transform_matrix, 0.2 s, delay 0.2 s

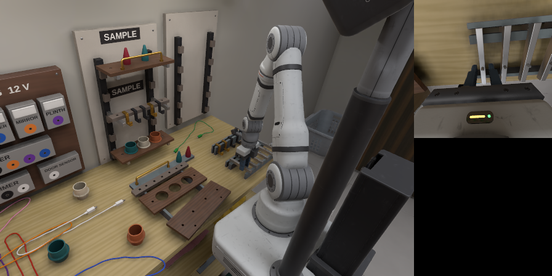R 352 -190 47, 0 0 -100, 9 -100 0, 26. Base. Camera -169 586 793, 59 -59 -55, -67 -74 8
matrix: 0.996 0.088 -0.003 0.352 0.088 -0.996 -0.001 -0.190 -0.003 0.000 -1.000 0.047; gripper: 0.026
base: 0.000 0.000 0.000

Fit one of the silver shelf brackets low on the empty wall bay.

matrix: 0.996 0.088 -0.002 0.353 0.088 -0.996 -0.001 -0.190 -0.002 0.001 -1.000 0.040; gripper: 0.000
